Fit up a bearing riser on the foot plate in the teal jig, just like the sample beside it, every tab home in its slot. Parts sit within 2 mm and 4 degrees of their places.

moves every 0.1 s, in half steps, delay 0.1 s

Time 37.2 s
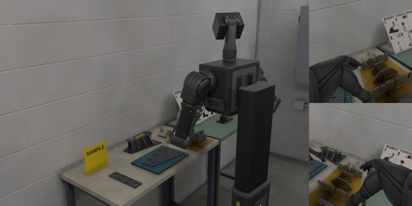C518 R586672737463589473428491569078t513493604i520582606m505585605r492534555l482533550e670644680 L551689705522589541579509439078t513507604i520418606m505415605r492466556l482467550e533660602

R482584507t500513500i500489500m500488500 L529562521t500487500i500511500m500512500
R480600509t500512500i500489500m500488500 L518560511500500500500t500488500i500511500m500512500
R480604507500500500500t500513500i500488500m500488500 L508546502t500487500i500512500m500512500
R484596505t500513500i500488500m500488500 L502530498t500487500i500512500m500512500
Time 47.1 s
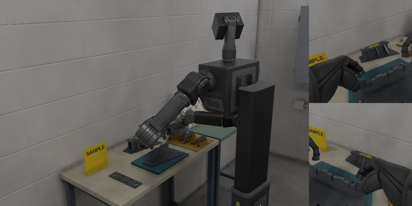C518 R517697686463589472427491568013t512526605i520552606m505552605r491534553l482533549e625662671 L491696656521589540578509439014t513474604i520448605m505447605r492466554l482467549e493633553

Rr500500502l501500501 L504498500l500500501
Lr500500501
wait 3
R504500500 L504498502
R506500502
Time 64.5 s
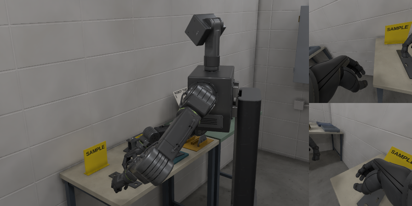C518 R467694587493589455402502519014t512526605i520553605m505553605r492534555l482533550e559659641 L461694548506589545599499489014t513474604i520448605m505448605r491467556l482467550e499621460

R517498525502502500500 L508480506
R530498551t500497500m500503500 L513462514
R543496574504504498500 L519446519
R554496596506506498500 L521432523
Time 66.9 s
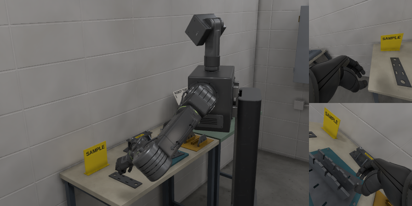C518 R522692691492599488415500552021t512523605i520556605m505556605r492534555l482533550e606602683 L466676553506589544599499489014t513474604i520448605m505448605r491467556l482467550e497617459

R573496625512514496500e537502479
R573496625512514496500e531504481
R571494625512514496500e520506487
R571496623512512498500e510504494
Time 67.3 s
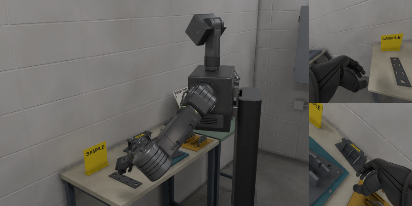C518 R533691712494600494419498558021t512523605i520556605m505556605r492534555l482533550e610602680 L466676554506589544599499489014t513474604i520448605m505448605r491467556l482467550e497617459

R569498621512512498500e496500502
R566506616510510498500e482500511
R562514608510510498500e482524505
R549528586508508498500 L502500498
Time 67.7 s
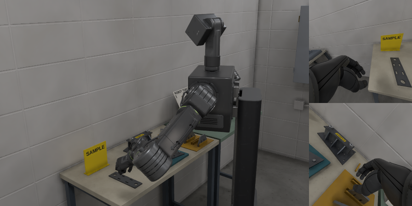C518 R544692731495600499422496563021t512523605i520556605m505556605r492534555l482533550e608602682 L466676554506589544599499489014t513474604i520448605m505448605r491467556l482467550e497617459

R536540561506506498500
R521542531
R510534512
R504522502
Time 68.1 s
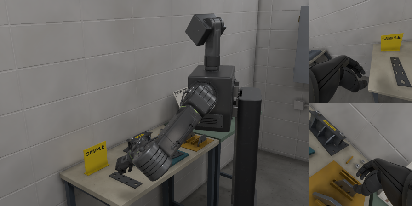C518 R549698741496600502424495565021t512523605i520556605m505556605r492534555l482533550e607612679 L466676554506589544599499489014t513474604i520448605m505448605r491467556l482467550e497617459

hold
hold
hold
hold
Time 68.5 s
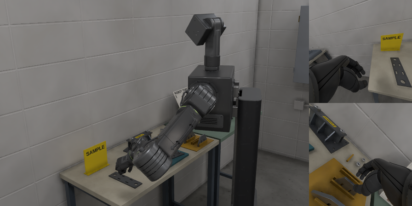C518 R549700742496600503424495565021t512523605i520556605m505556605r492534555l482533550e606614679 L466676554506589544599499489014t513474604i520448605m505448605r491467556l482467550e497617459

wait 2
R500498496 L502500496
R500498494 L502500494
R500498494
hold
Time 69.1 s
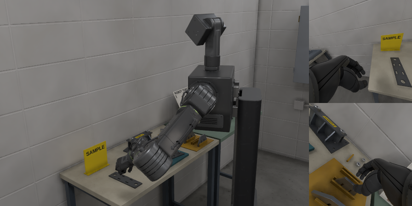C518 R549700741496600503424495565021t512523605i520556605m505556605r492534555l482533550e606613679 L466676553506589544599499489014t513474604i520448605m505448605r491467556l482467550e497616459

hold
hold
R502504494
R502512492
R502524492
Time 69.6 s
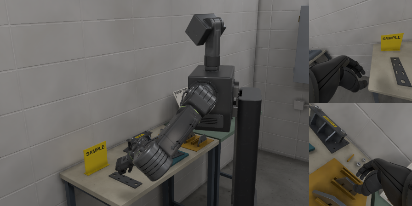C518 R549701741496600503424495565021t512523605i520556605m505556605r492534555l482533550e606614679 L466676553506589544599499489014t513474604i520448605m505448605r491467556l482467550e497616459

R502530496t500504500i500497500m500498500
R500526498t500506500i500495500m500496500
R500520498t500506500m500496500
Rt500506500i500495500m500496500
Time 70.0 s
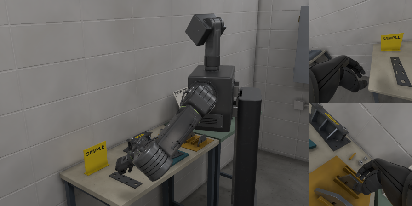C518 R549705741496600503424495565012t512527605i520552605m505553605r492534555l482533550e605619677 L466676553506589544599499489014t513474604i520448605m505448605r491467556l482467550e497616459

R502504496502500500500t500505500i500495500m500496500
Rt500505500i500495500m500496500
R502498498t500505500i500495500m500495500
Rt500501500i499499500m500495500
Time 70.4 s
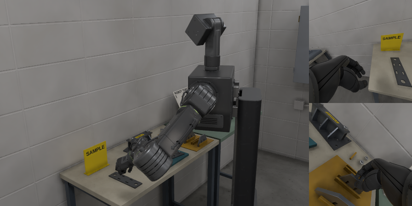C518 R549706740496600503424495565004t512531605i521548606m505549605r492534555l482533550e605619677 L466676553506589544599499489014t513474604i520448605m505448605r491467556l482467550e497616459

Rm500495500
R502500498t500506498i499496499m500499499
Rt501513496i499494498m500498498r500500499l500500498
R502494498t502518494i499492497m500496497r500500497
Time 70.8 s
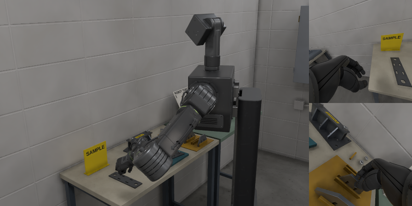C518 R549706740496600503424495565002t512532605i520547606m505547605r492534555l482533550e605619677 L466676553506589544599499489014t513474604i520448605m505448605r491467556l482467550e497616459

R502486498t502517494i498491497m500494497
R502474498l501500498
R502462498m499493497r500500498
R502452498r500500498l501500498e511446518
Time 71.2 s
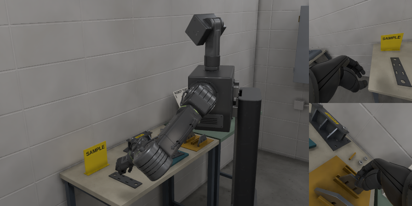C518 R549703741496600504424495565001t513533605i520547606m506547605r492534552l483533547e606616678 L466676553506589544599499489014t513474604i520448605m505448605r491467556l482467550e497616459

R500448496e509442520
R500454496i498491496r500500498l500500498e509454514
R498464496e508472506
Rr500500498l500500498e506488500
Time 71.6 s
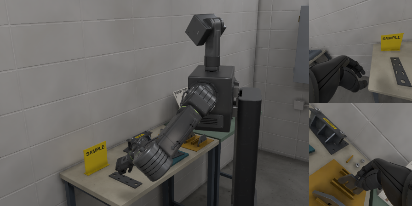C518 R549696741496600504424495565001t512533605i520546606m505547605r492534550l483533545e608608681 L466676553506589544599499489014t513474604i520448605m505448605r491467556l482467550e497616459

hold
R502494498
Rr499501499l500501499
hold
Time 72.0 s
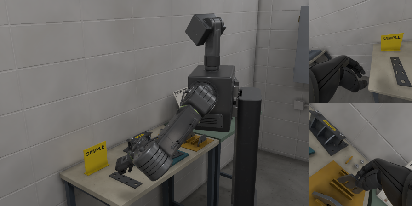C518 R549695741496600503424495565001t512533605i520546606m505547605r492534549l482533544e608607680 L466676553506589544599499489014t513474604i520448605m505448605r491467556l482467550e497616459

hold
R500486494500496500500
R495474486500492500500
R485464467500486500500r500501499l500501499e526496487
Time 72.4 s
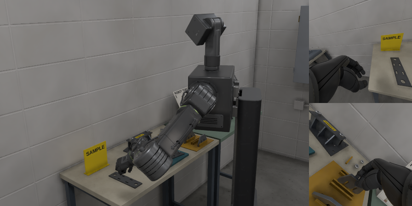C518 R549694740496600503423495564001t512533605i520546606m505547605r491534548l482534544e609607680 L466676553506589544599499489014t513474604i520448605m505448605r491467556l482467550e497616459

R470458445500478500500e535512475
R455460422500468502500e539530465
R444462406500460502500e534546459 L500498496
R438468396500454502500e526558457
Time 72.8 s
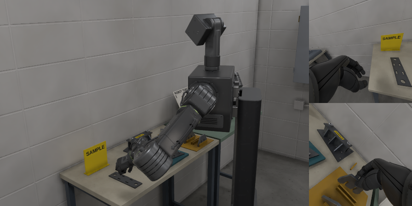C518 R542688730496600503414495551001t512533605i520546606m505547605r492535547l482535543e615610675 L466676553506589544599499489014t513474604i520448605m505448605r491467556l482467550e497616459

R438472396500452500500e514562459
R440474400500450500500e505544474
R442476404500450500500e498518492
R444476408500450502500
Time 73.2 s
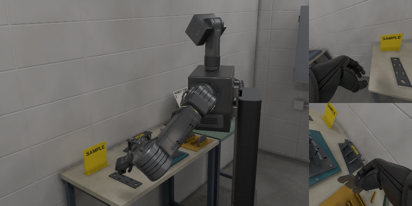C518 R532684714496600502404495526001t512533605i520546606m505547605r492535547l482535543e616617671 L466676553506589544599499489014t513474604i520448605m505448605r491467556l482467550e497616459

R447478410500450502500
R449478410500450502500
R449478412500448500500
R449478412500448500500
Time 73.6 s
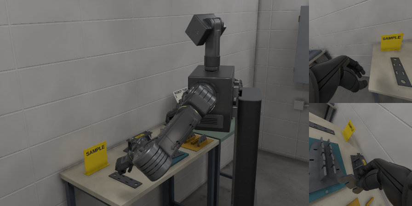C518 R524681700495600502400495498001t512533605i520546606m505547605r492535547l482535543e614616673 L466676553506589544599499489014t513474604i520448605m505448605r491467556l482467550e497616459

R449478412498450500500
R449478412498450500500
R447478410500450500500e449478540
R444478406500448502500e442474542
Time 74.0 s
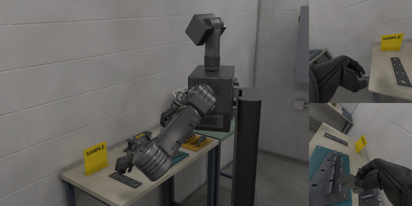C518 R515677686495600500405495471001t512533605i520546606m505547605r492535547l482535543e608614678 L466676553506589544599499489014t513474604i520448605m505448605r491467556l482467550e497616459

R442480402500450502500
R440486398498450500500
R440494396498452500500t504516494m500493496r500501500
R444510404500456500500
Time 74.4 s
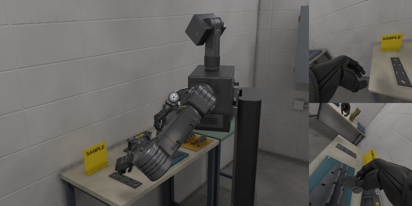C518 R505676669495600499417495445001t512533605i520546606m505547605r492535547l482535543e596611685 L466676553506589544599499489014t513474604i520448605m505448605r491467556l482467550e497616459

R451528416500462502500
R464542435500470502500
R478548459500478502500
R491542478500486500500
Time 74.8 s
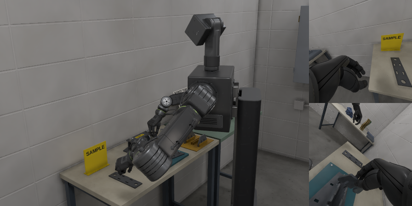C518 R498682658495600498428495431001t513533605i520546606m506547605r492536547l482535543e587623682 L466676553506589544599499489014t513474604i520448605m505448605r491467556l482467550e497616459

R498530490
R500518496
hold
hold
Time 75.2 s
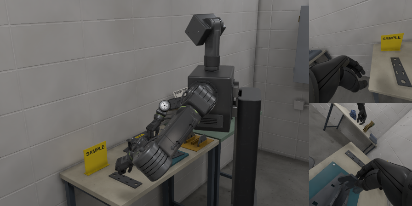C518 R498686657496600498430496428001t513533605i520546606m506547605r492536547l482535543e586626681 L466676553506589544599499489014t513474604i520448605m505448605r491467556l482467550e497616459

hold
hold
R500504496502498500500
R496512494504498498500
R496514494
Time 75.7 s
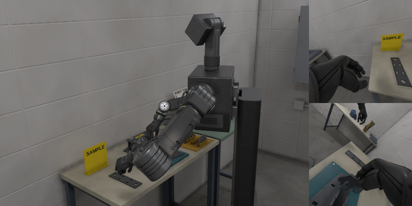C518 R497687657496600499431496428001t513533605i520546606m506547605r492536547l482535543e585627680 L466676553506589544599499489014t513474604i520448605m505448605r491467556l482467550e497616459

R500514494
R502514498
R502516498
R502520498
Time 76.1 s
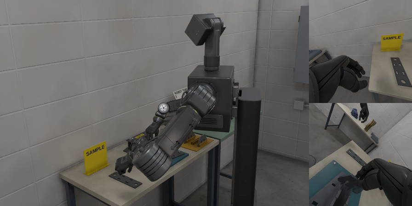C518 R497690657497600500431497428001t513533605i520546606m506547605r492536547l482535543e584629679 L466676553506589544599499489014t513474604i520448605m505448605r491467556l482467550e497616459

R502524498
R502524498
R502520500
R502512498
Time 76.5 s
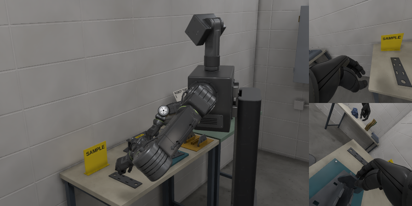C518 R497694657497600499431497428001t513533605i520546606m506547605r492536547l482535543e584631678 L466676553506589544599499489014t513474604i520448605m505448605r491467556l482467550e497616459

hold
hold
R502498500
hold
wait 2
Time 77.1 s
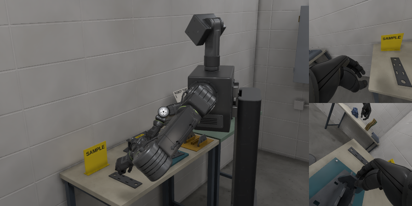C518 R497695657497600500431497428001t513533605i520546606m506547605r492536547l482535543e584631678 L466676553506589544599499489014t513474604i520448605m505448605r491467556l482467550e497616459

R502498500502498500500
R502500500504498500500
R502504500
R502508498
R502512498
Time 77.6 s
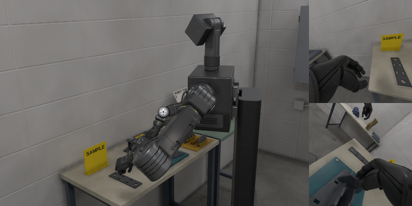C518 R497696657497600501431499427001t513533605i520546606m506547605r492536547l482535543e583632677 L466676553506589544599499489014t513474604i520448605m505448605r491467556l482467550e497616459

R502516498
R502520498
R502524498
R502522498
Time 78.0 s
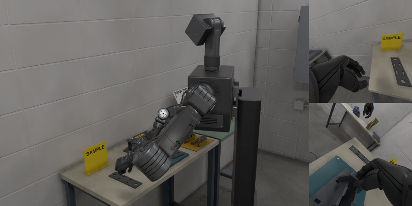C518 R497699657497600501431499427001t513533605i520546606m506547605r492536547l482535543e583633676 L466676553506589544599499489014t513474604i520448605m505448605r491467556l482467550e497616459

R502520498
R502516500
R502512498
R502510498
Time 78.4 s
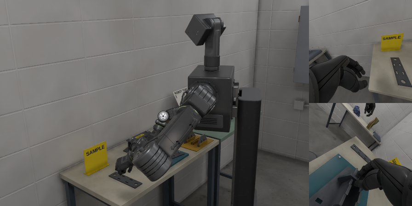C518 R497703657497600501432499427001t513533605i520546606m506547605r492536547l482535543e582635675 L466676553506589544599499489014t513474604i520448605m505448605r491467556l482467550e497616459

R502508498
R502506500
hold
hold
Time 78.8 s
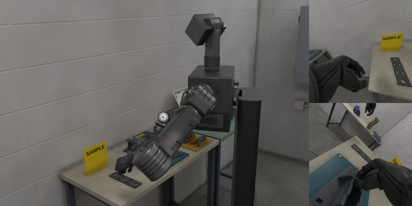C518 R497704657497600501431499427001t513533605i520546606m506547605r492536547l482535543e582636675 L466676553506589544599499489014t513474604i520448605m505448605r491467556l482467550e497616459

hold
Rt501508498i499495499m499497499
Rt500501500i500500501m500500501
R502498500t500499500i500501500m500501500
R502496500t500499499i500502499m500502499
R502494498t500498499i500502499m500502499
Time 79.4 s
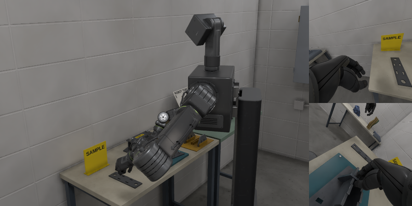C518 R497704657497600501431499427004t513531606i520547606m506548605r492536547l482535543e582636675 L466676553506589544599499489014t513474604i520448605m505448605r491467556l482467550e497616459

R502488498t500498500i500503500m500503500
R502474498t500493500i500507500m500507501r500500501l500499503
R504460500t500497500i500503500m500504501
R510442506500506500500t500494499i500506499m500506500r500498505l501498503
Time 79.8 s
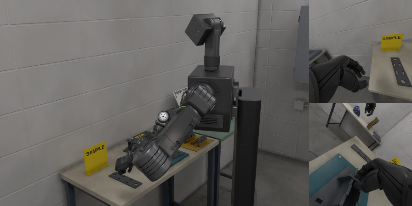C518 R497701657497600501431499427013t513527605i520552606m506553605r492536548l482535544e583634676 L466676553506589544599499489014t513474604i520448605m505448605r491467556l482467550e497616459

R521434515500514500500m499503500r500499503l501499504
R545440530498522500500m499501500r500497504l500500503
R568456547498530502500t500498500r500498503
R586474561498538502500r500499503l500500501
